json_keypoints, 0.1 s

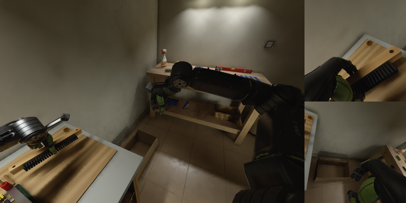R 467 -286 261, -1 0 -100, 100 0 -1, 30, tips 15 24 124, 24 69 125, 6 69 125, -10 40 66, -21 39 59. L 623 187 117, 0 0 -100, -92 -40 0, 47, tips 15 -16 124, 23 -77 125, 7 -77 125, -9 -40 59, -21 -40 53. Base. Camera 102 -46 586, 73 -42 -54, -50 -87 0
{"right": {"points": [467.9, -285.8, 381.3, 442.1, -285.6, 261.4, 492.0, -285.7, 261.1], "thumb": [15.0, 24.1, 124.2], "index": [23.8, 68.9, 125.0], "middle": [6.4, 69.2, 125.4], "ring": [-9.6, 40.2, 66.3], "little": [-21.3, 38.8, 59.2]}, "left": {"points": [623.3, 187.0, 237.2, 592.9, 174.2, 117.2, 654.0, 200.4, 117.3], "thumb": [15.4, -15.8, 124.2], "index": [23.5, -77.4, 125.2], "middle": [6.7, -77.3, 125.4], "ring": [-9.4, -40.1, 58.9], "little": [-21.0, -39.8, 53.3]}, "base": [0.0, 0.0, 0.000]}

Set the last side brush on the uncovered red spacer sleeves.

{"right": {"points": [467.4, -285.1, 381.9, 441.7, -285.2, 262.0, 491.7, -285.2, 261.7], "thumb": [15.5, 24.6, 124.1], "index": [23.7, 69.0, 125.0], "middle": [6.4, 69.3, 125.3], "ring": [-9.7, 40.2, 66.5], "little": [-21.1, 38.7, 59.2]}, "left": {"points": [594.6, 204.4, 277.2, 569.4, 200.4, 157.2, 620.2, 209.1, 157.3], "thumb": [17.1, -39.7, 119.2], "index": [22.4, -65.6, 123.3], "middle": [6.3, -64.6, 122.3], "ring": [-9.5, -41.1, 56.8], "little": [-20.7, -39.8, 52.0]}, "base": [0.0, -0.1, 0.000]}
